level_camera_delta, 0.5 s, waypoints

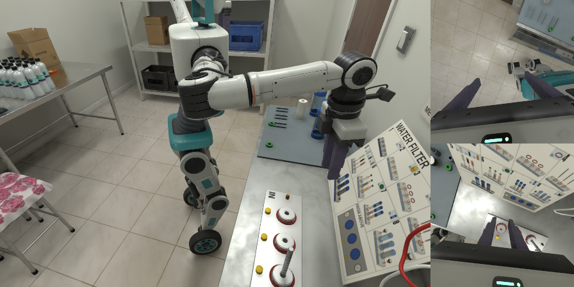R 286 409 431, 10 100 -1, -5 0 -100, 34. L 38 257 1310, 0 100 0, 20 0 -98, 128. Base. Camera 633, -2 59 80, 100 3 0

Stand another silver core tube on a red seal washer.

R620507654500501499500 L500500500 B500500500
